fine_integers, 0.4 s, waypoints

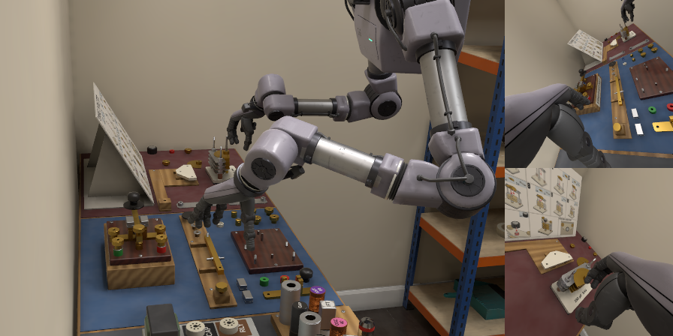R 336 -436 137, 4 -4 -100, 59 -81 5, 44, tips 15 18 124, 23 76 125, 5 76 125, -11 40 66, -27 38 59. L 369 289 188, 3 -4 -100, -64 77 -5, 96, tips 15 12 123, 26 -105 124, 5 -106 125, -16 -106 122, -40 -102 103. Base. Camera 390 1381 721, -5 -94 -34, -100 3 5
33625,-43643,13709,29444,9562,407,4353,1488,1765,12411,2315,7643,12519,500,7593,12485,-1128,3976,6581,-2704,3758,5910,36864,28861,18847,-10636,29374,-771,9600,1502,1200,12308,2592,-10544,12443,500,-10621,12530,-1612,-10634,12168,-3973,-10203,10318,0,0,0

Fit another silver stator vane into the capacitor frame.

28158,-35466,7503,26606,15795,434,4331,1502,1777,12424,2340,7647,12517,500,7599,12482,-1150,3970,6558,-2717,3786,5882,36852,28877,18876,-10634,29367,-774,9600,1501,1198,12309,2592,-10543,12443,500,-10620,12530,-1612,-10634,12168,-3972,-10203,10318,-4,9,0
